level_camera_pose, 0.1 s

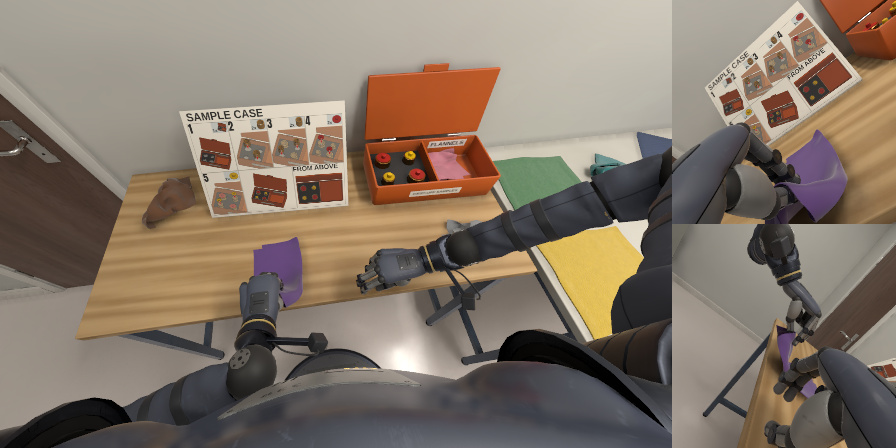R 85 603 201, -44 90 -5, -89 -44 -12, 28, tips 15 25 124, 24 68 125, 7 68 126, -10 40 66, -22 39 59. L -135 586 190, -5 93 38, 14 38 -91, 0, tips 13 -36 125, 23 -47 125, 6 -50 126, -10 -43 56, -22 -41 51. Base. Head -8 58. Camera 1526, 0 85 53, 100 0 0
R521651300456590495411456488028t500500500i500500500m500500500r500500500l500500500 L466646298495593538514538409000t500500500i500500500m500500500r500500500l500500500 B500500500 E500500

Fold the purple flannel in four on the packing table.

R521651300456590495411456488029 L466646299495594533514534407000t506461480i494517491m498519488
